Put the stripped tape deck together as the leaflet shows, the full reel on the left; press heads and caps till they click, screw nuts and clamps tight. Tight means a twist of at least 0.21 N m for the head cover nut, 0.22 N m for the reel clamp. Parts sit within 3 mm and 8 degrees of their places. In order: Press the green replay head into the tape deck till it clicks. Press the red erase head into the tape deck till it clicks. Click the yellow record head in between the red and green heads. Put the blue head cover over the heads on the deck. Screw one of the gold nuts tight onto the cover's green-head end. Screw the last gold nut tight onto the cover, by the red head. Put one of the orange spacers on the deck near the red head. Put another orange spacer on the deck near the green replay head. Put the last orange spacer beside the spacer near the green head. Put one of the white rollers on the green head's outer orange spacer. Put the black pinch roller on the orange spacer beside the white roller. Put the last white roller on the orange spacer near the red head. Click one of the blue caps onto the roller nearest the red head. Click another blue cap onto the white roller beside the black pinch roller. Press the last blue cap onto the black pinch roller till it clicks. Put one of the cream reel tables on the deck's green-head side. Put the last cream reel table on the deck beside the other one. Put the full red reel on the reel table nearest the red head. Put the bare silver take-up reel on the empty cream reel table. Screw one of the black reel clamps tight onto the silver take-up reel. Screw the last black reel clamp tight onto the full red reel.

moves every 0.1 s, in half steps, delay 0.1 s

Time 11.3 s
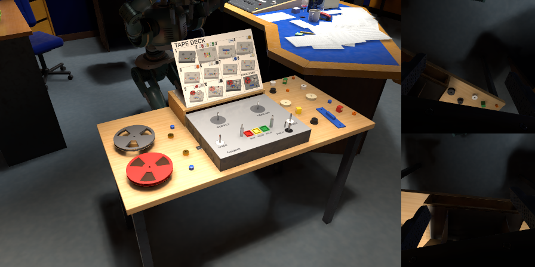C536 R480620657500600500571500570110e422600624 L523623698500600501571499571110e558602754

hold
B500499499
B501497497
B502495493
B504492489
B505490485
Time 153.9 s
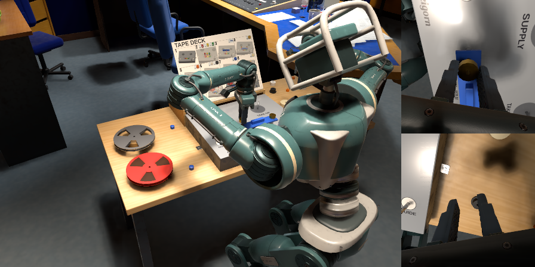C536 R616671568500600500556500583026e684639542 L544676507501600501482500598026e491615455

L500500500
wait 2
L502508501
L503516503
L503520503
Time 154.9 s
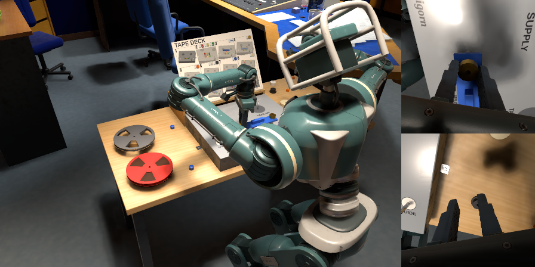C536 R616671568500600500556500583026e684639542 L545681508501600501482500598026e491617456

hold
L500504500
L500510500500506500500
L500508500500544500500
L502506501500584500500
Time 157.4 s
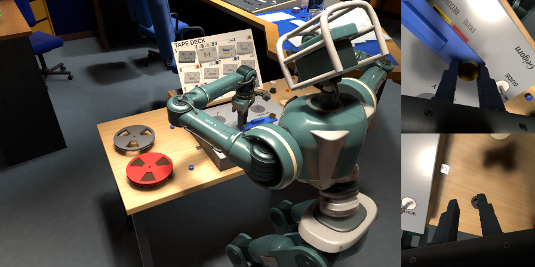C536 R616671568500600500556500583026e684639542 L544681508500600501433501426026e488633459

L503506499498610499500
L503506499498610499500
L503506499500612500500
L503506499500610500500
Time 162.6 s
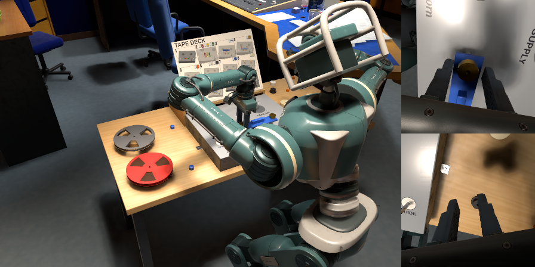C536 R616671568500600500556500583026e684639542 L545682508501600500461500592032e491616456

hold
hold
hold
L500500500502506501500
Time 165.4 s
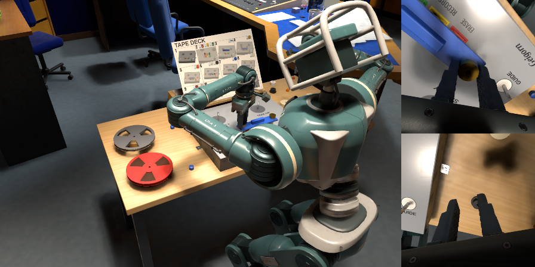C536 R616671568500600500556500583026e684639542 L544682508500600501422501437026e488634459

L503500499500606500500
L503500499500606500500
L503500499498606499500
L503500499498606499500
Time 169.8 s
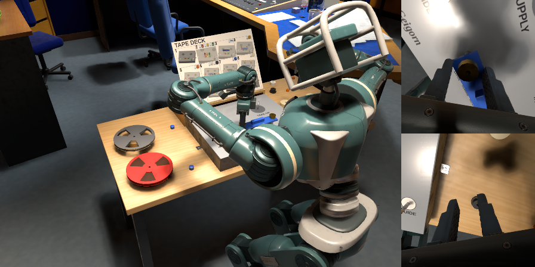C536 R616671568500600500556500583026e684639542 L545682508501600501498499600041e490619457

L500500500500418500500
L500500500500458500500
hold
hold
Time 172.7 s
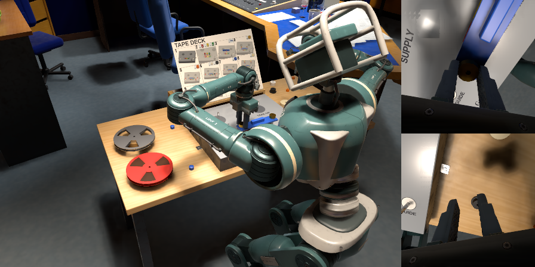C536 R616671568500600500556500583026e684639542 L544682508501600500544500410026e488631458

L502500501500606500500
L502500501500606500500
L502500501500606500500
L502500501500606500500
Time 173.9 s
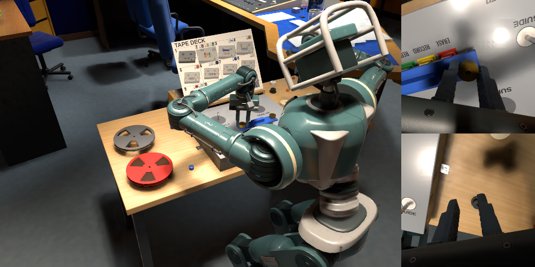C536 R616671568500600500556500583026e684639542 L544682508500600501404500528026e488637460

L501500498500562500500
L500498500500524500500
hold
hold
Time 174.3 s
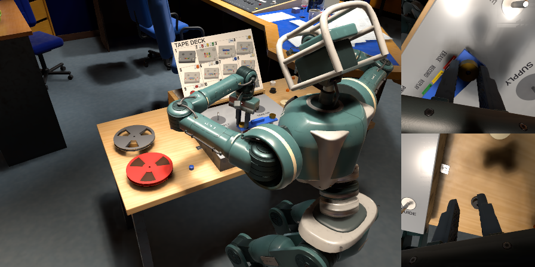C536 R616671568500600500556500583026e684639542 L544682508501600501421500561026e488638460

hold
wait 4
L500496500500500500515
hold
hold
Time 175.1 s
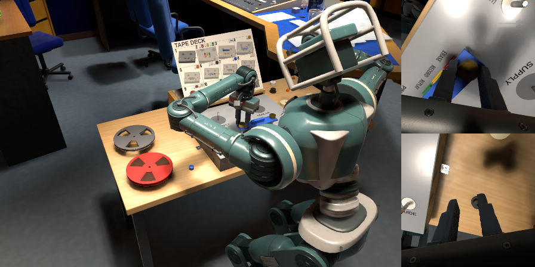C536 R616671568500600500556500583026e684639542 L544682508501600501421500561039e488638460

hold
L501502498498476499500
L501502498498434499500
L500500500500402500500
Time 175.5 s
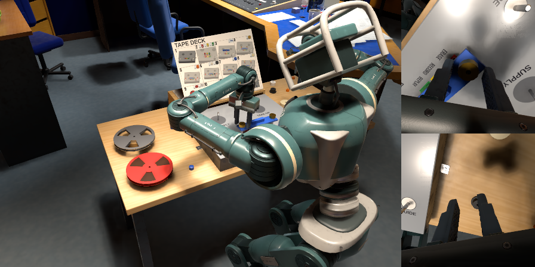C536 R616671568500600500556500583026e684639542 L545682508501600500410501543041e488638460

L500500500500390500500
L500500500500390500500e499486497
L500500500500390500500
L500500500500390500500
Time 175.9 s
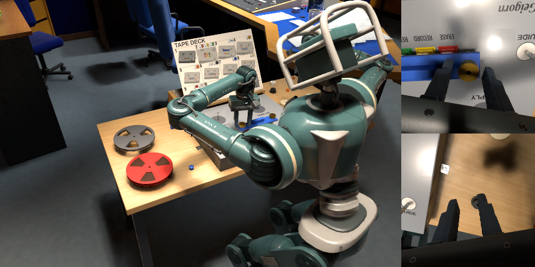C536 R616671568500600500556500583026e684639542 L545682508501600500406501465041e488635459

L500500500500390500500
L500500500500390500500
L500500500500388500500
L500500500500388500500
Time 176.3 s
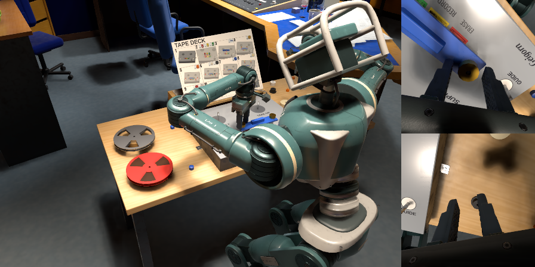C536 R616671568500600500556500583026e684639542 L545682508501600500461501408041e488634459

L500500500500390500500
L500500500500390500500
L500500500500390500500e500480496
L500500500500390500500
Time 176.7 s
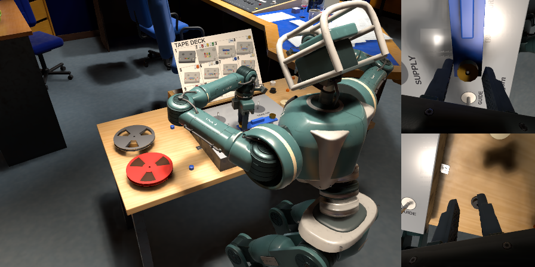C536 R616671568500600500556500583026e684639542 L545682508501600500539500408041e488631459

L500500500500390500500
L500498500500390500500
L500500500500390500500
L500500500500390500500
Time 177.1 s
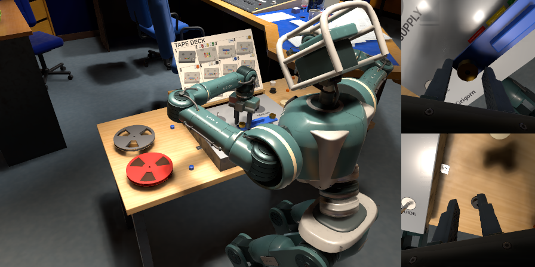C536 R616671568500600500556500583026e684639542 L545682508501600500597499474041e488628458

L500500500500390500500
L500500500500390500500
L500500500500390500500
L500500500500390500500
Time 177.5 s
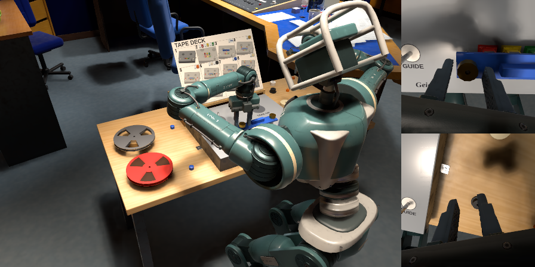C536 R616671568500600500556500583026e684639542 L545682508501600501590499543041e489625458

L500500500500390500500
L500500500500390500500
L500500500500390500500
L500500500500414500500e504478495
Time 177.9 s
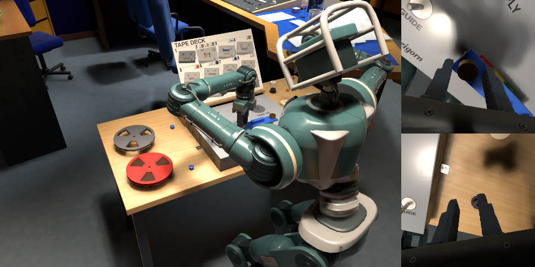C536 R616671568500600500556500583026e684639542 L545682508501600501532499595041e489621457

L500498500500456500500
hold
hold
hold
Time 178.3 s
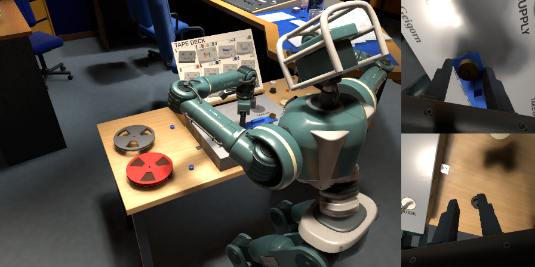C536 R616671568500600500556500583026e684639542 L545682508501600501513499599041e490619457

hold
L500502500
hold
L500502500
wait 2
L500500500500500500460
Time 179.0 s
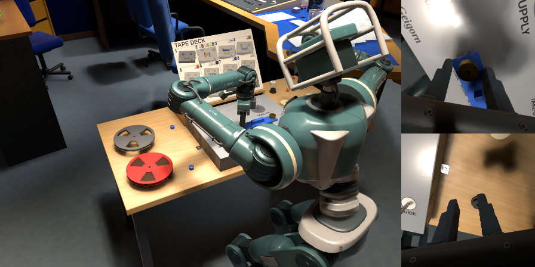C536 R616671568500600500556500583026e684639542 L545682508501600501513499599041e490620457

hold
hold
hold
hold
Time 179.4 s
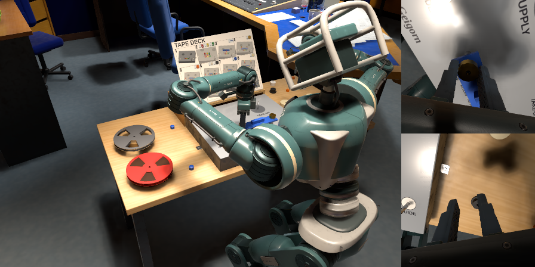C536 R616671568500600500556500583026e684639542 L545682508501600501513499599026e490620457

hold
L500500500500524500500
L500500500500566500500
L500500500500598500500
L502500501500608500500
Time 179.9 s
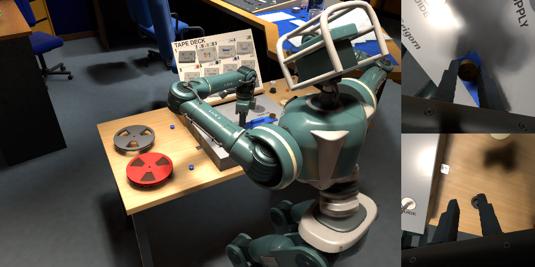C536 R616671568500600500556500583026e684639542 L545682508501600501543499590026e489622457

L502500501500610500500
L502500501500610500500
L502500501500612500500
L502500501500612500500
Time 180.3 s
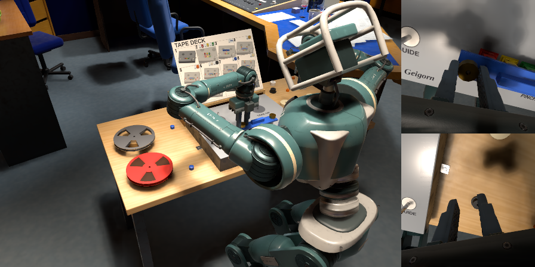C536 R616671568500600500556500583026e684639542 L544682508501600501595499532026e488626458

L502500501500610500500
L502500501500610500500
L502500501500610500500
L502500501500612500500
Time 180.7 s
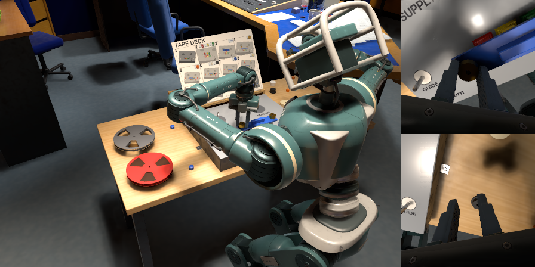C536 R616671568500600500556500583026e684639542 L544682508501600500589499454026e488630458

L502500501500612500500e501506503
L502500501500610500500
L502500501500610500500
L502500501500610500500
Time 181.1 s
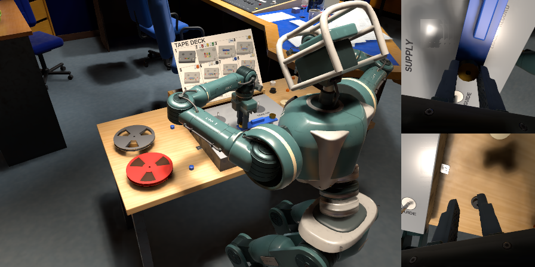C536 R616671568500600500556500583026e684639542 L544682508501600500528500404026e488632459

L502500501500612500500
L502500501500612500500
L502500501500610500500
L502500501500610500500
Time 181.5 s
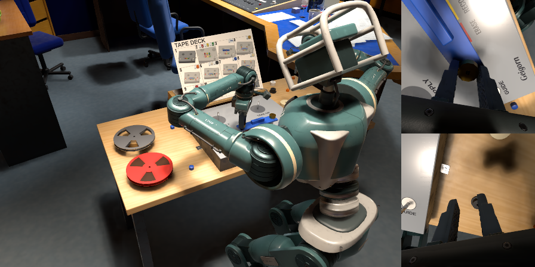C536 R616671568500600500556500583026e684639542 L544682508501600500450501413026e488634459

L502500501500610500500
L502500501500612500500
L502500501500612500500
L502500501500610500500
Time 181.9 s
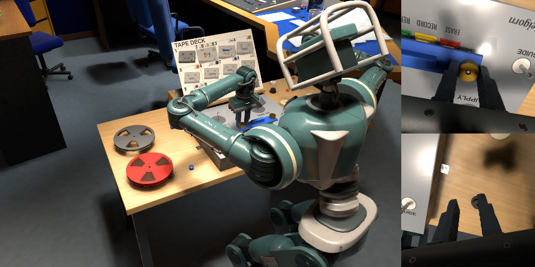C536 R616671568500600500556500583026e684639542 L544682508500600500403501476026e488636459

L502500501500610500500
L502500501500610500500
L502500501500586500500
L502500501500544500500
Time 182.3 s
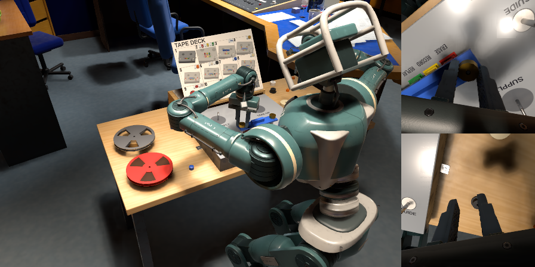C536 R616671568500600500556500583026e684639542 L544682508501600501414500552026e488638460

hold
hold
L502500501500500500515
hold
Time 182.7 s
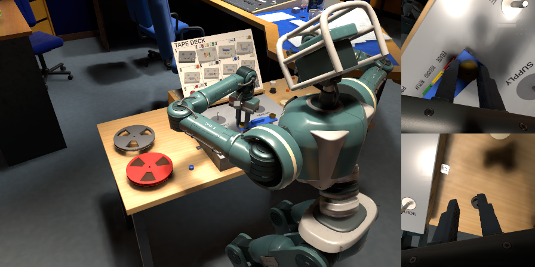C536 R616671568500600500556500583026e684639542 L544682508501600501421500561026e488638460

hold
hold
L498500499500492500500
L498500499500454500500e499488497
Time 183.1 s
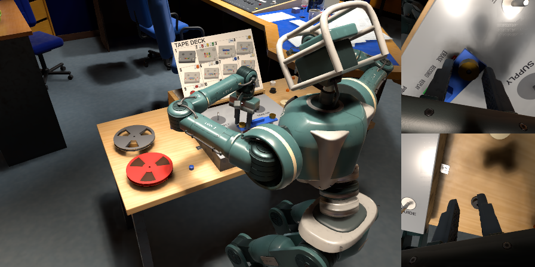C536 R616671568500600500556500583026e684639542 L545682508501600501421500561041e488638460

L500500500500414500500
L500500500500394500500
L500500500498390499500
L500500500498390499500
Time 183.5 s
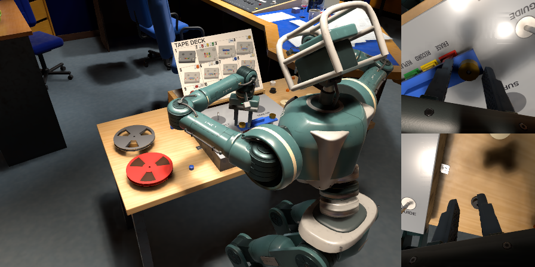C536 R616671568500600500556500583026e684639542 L545682508500600500400500504041e488636459

L500500500500390500500
L500500500500390500500
L500500500500390500500
L500500500500390500500
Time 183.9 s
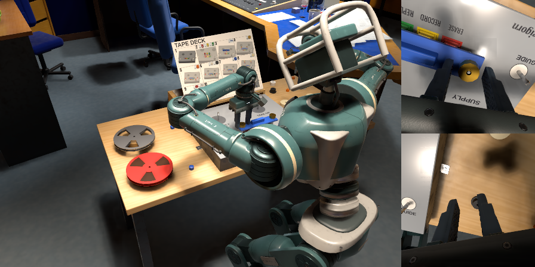C536 R616671568500600500556500583026e684639542 L545682508501600500435501424041e488634459

L501500498500390500500
L501500498500390500500
L500500500500390500500
L499500502500390500500
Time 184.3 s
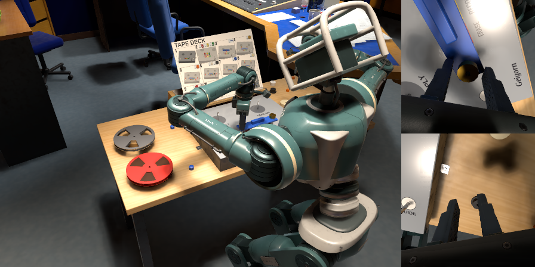C536 R616671568500600500556500583026e684639542 L545682508501600500499500400041e488633459

L500500500500390500500
L500500500500390500500
L500500500500390500500e500480496
L500500500500390500500
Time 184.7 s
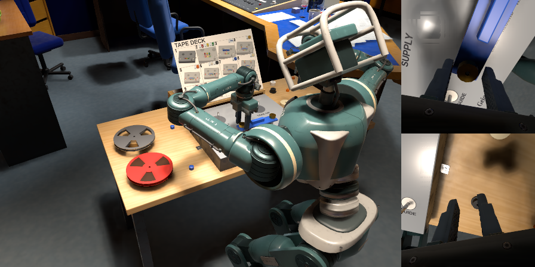C536 R616671568500600500556500583026e684639542 L545682508501600500572499430041e488630458

L500498500500390500500
L500500500500390500500
L500500500500388500500
L500500500500388500500
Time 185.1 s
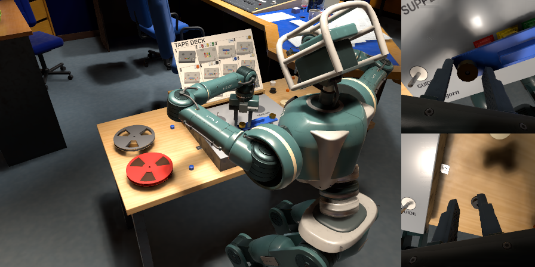C536 R616671568500600500556500583026e684639542 L545682508501600501600499504041e488627458

L500500500500390500500
L500500500498390499500
L500500500498390499500
L500500500500390500500
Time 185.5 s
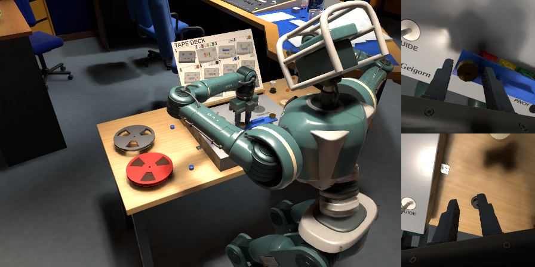C536 R616671568500600500556500583026e684639542 L545682508501600500567499575041e489623457

L500500500500398500500
L500500500500434500500
hold
hold
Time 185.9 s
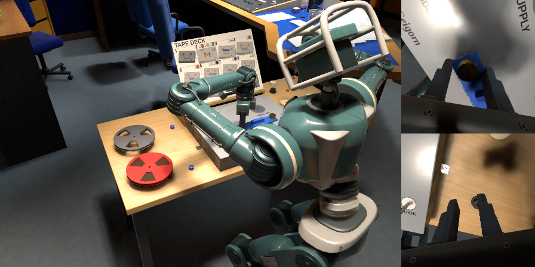C536 R616671568500600500556500583026e684639542 L545682508501600501513499599041e489621457

hold
L500500500500500500460
hold
hold
hold
